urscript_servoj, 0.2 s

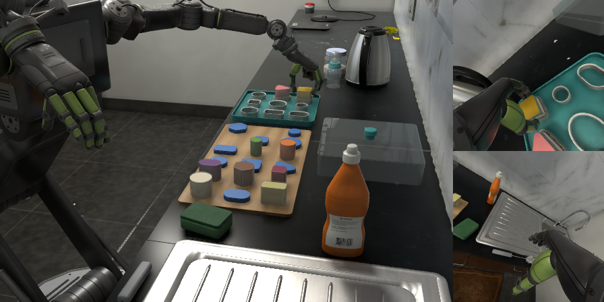R joints 77 67 -40 114 75 -99 37, 451 -329 290, 0 0 -100, 100 0 0, 96, tips 15 -12 123, 21 106 124, 4 106 125, -13 107 122, -28 104 102. L joints 47 84 -56 58 100 -44 -14, 439 696 50, -1 0 -100, -96 -29 1, 51, tips 15 -14 124, 24 -79 125, 6 -80 126, -10 -41 60, -21 -39 55. Torso joints 388. Base. Camera 1033 -844 602, -46 78 -43, 87 50 -1
servoj([1.3355, 1.1703, -0.6996, 1.9850, 1.3028, -1.7194, 0.6536]) # right
rq_move(0) # right
set_thumb([0.015, -0.012, 0.123]) # right
set_index([0.021, 0.106, 0.124]) # right
set_middle([0.004, 0.106, 0.125]) # right
set_ring([-0.013, 0.107, 0.122]) # right
set_little([-0.028, 0.104, 0.102]) # right
servoj([0.8118, 1.4579, -0.9787, 1.0192, 1.7399, -0.7630, -0.2464]) # left
rq_move(121) # left
set_thumb([0.015, -0.014, 0.124]) # left
set_index([0.024, -0.079, 0.125]) # left
set_middle([0.006, -0.080, 0.126]) # left
set_ring([-0.010, -0.041, 0.060]) # left
set_little([-0.021, -0.039, 0.055]) # left
set_torso([0.388])
set_base([0.000, 0.000, 0.0000])

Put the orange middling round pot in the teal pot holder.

set_middle([0.006, -0.079, 0.126]) # left
set_ring([-0.010, -0.040, 0.065]) # left
set_little([-0.021, -0.039, 0.057]) # left
set_base([0.000, 0.000, -0.0002])
